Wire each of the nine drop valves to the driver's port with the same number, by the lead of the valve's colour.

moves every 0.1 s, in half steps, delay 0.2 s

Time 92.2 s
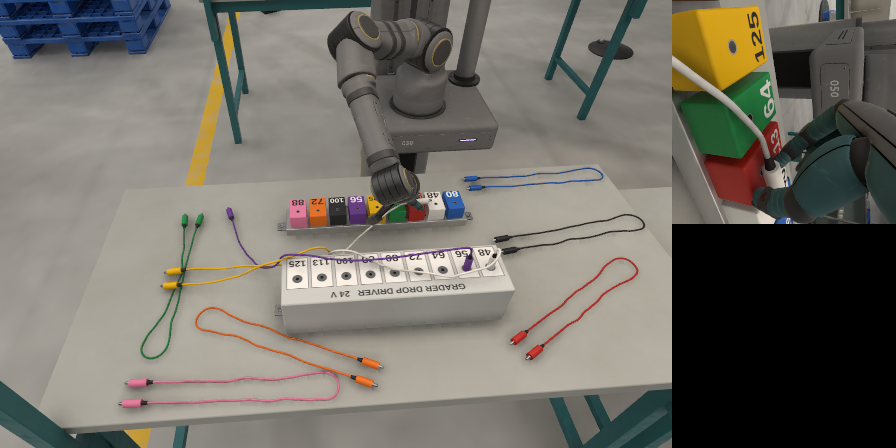C546 R544670430558581511485497599012t512521605i513554605m506537562e508594466

Ri501495500
Ri501494500
Ri501493500
Ri501492499
Rt500502500
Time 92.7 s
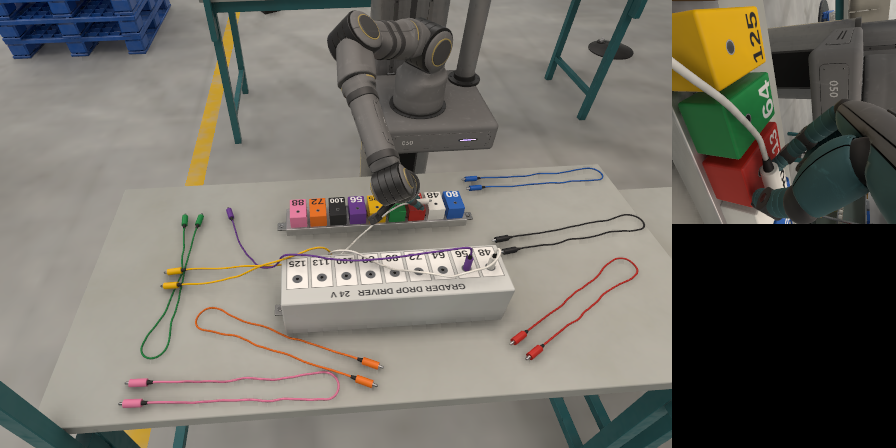C546 R544670431558581511485497599011t512521605i513551606m506537563e508594466

Rt501510498i502489496m500500499
Rt502516496i503484494m500500497
Rt502520494i503482492
Rt502520494m500500497
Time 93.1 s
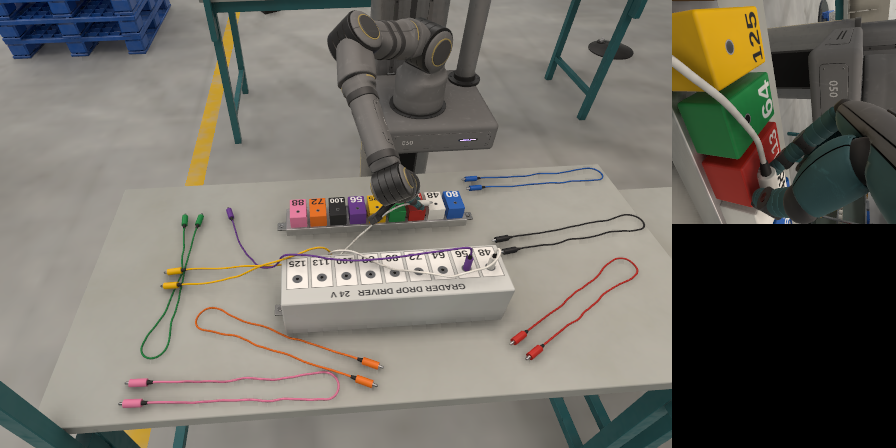C546 R544670430558581511485497599008t512521605i514546606m506537562e508594466

Rm500500497
hold
Rm500500497
hold
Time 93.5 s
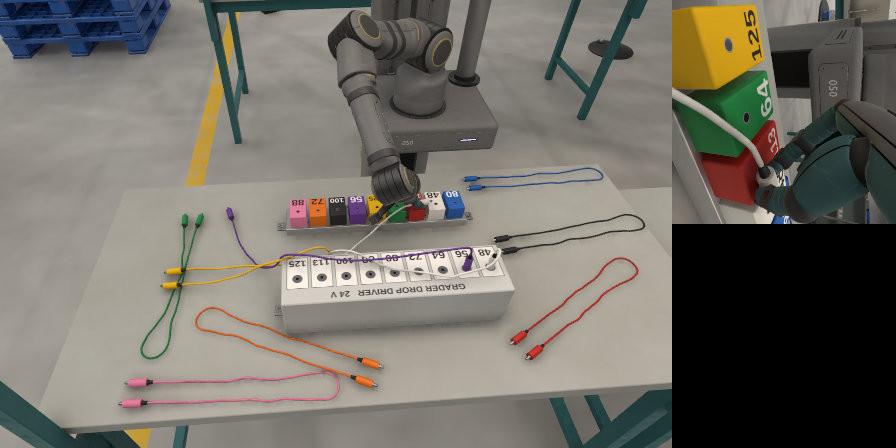C546 R545670430558581511485497599005t511523604i515544605m506537559e508594466

hold
Rt505518494m500500498
R498498498
R498492498
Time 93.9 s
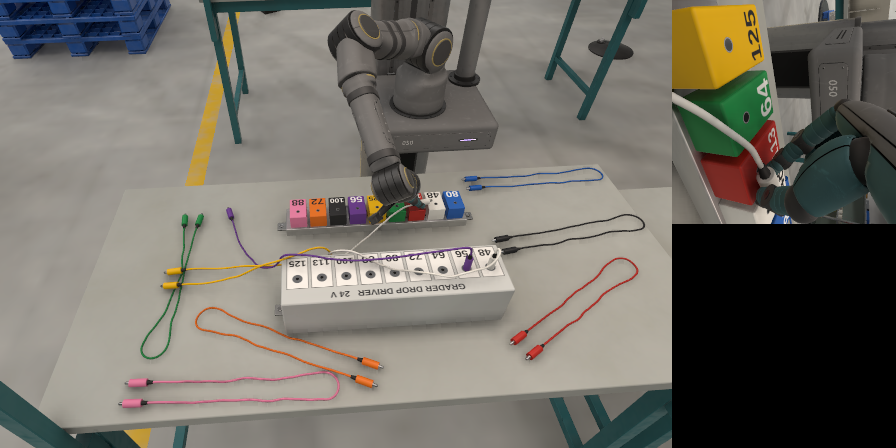C546 R545670430558581511485497599004t511524604i515544605m506537555e508594466

R498478500m500501498
R500464500t505515496i501486494
R500456500t505510498i500491496
R500454500t504508498i500492497
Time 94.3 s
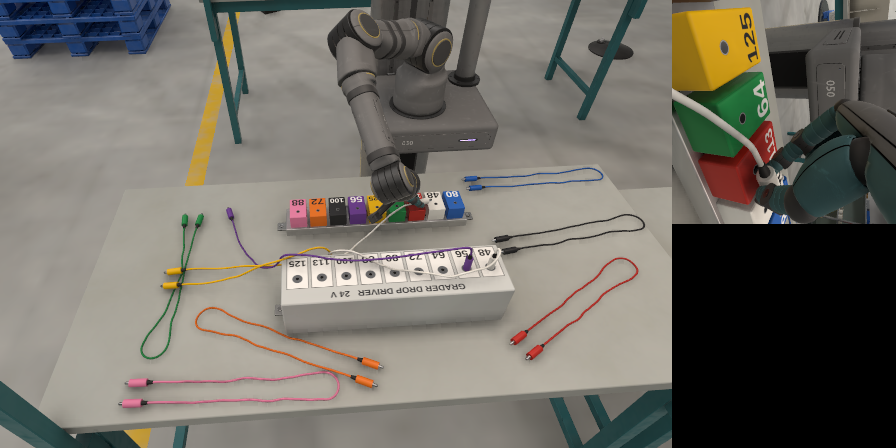C546 R544667430558581511485497599005t512524604i515544606m506538553e508593467

R500466500i501492497
Rt501509498
Rt500508498
hold
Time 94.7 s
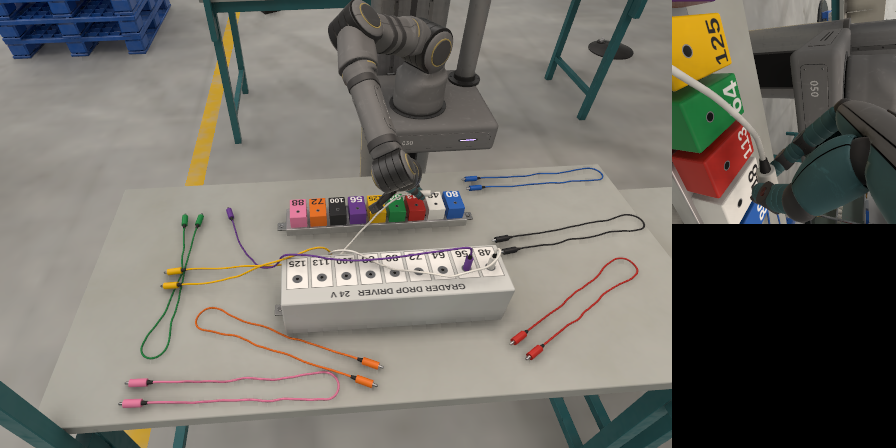C546 R544662430558581511485497599006t515523604i514545606m506538553e509589468

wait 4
R502500500
hold
Rt499508498
hold
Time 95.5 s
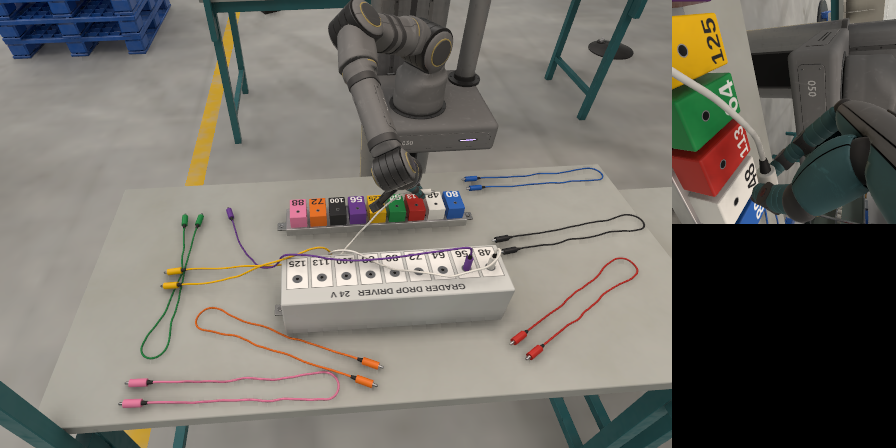C546 R544661430558581511485497599006t514523604i514545606m506538553e509589468

hold
hold
hold
R500478498500500502500
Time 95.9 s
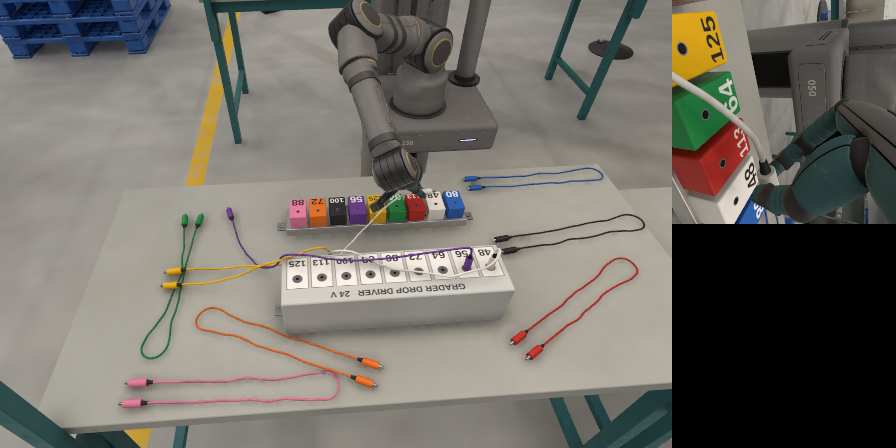C546 R545662430558581511485497599006t513523604i514545606m506538553e509589468

R502458498498498506500
R506446498497494516500
R508448501494488530500
R510454501491484537500
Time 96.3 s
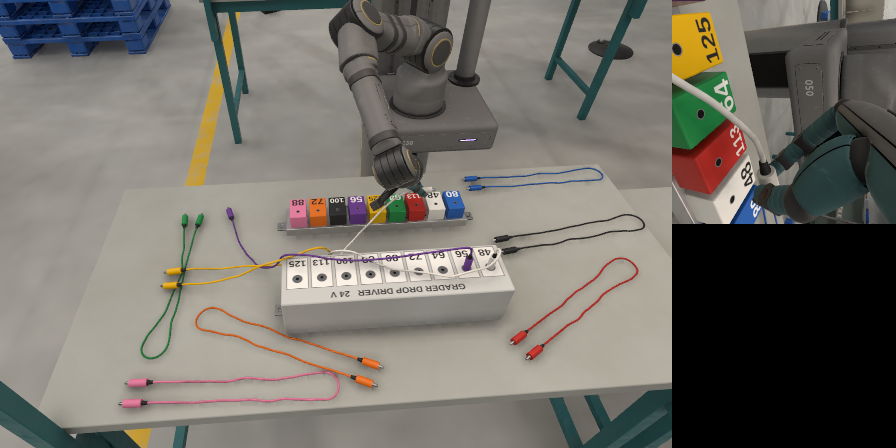C546 R545658430557582511485497599006t513523604i514545606m506538553e510586469

R510458501489482543500
R510458501489480543500
R510458501489480545500
R512460501487480545500
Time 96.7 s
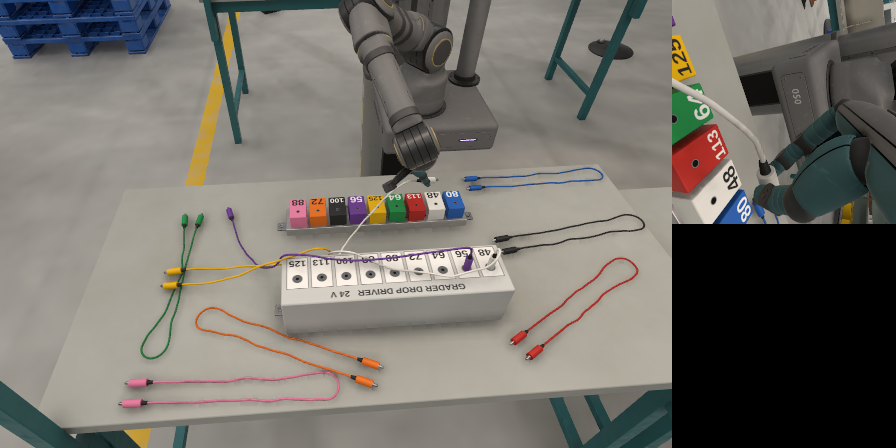C546 R546651430539591511478498597006t513523604i514545606m506538553e516578470

R516462501487482543500
R524472502485482543500
R528484500483482543500
R530502502483482543500
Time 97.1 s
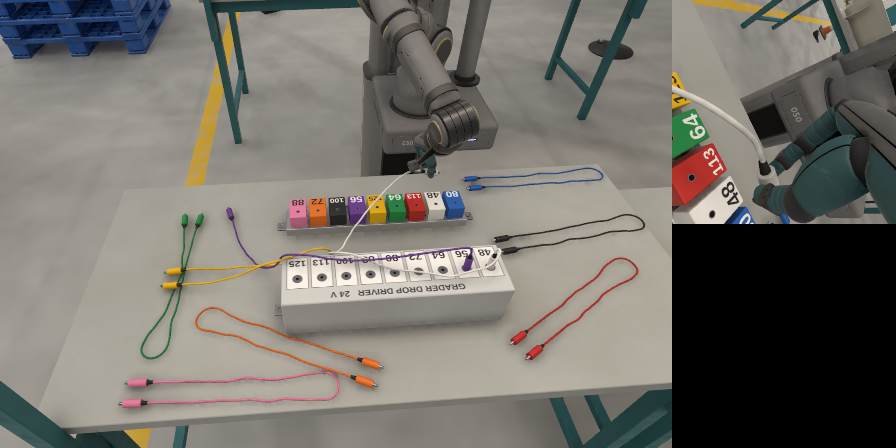C546 R547646430516599507468498595006t513523604i514545606m506538553e524571470

R526518502481482541500
R520530501481482541500
R514536503479480541500
R512538503477480541500
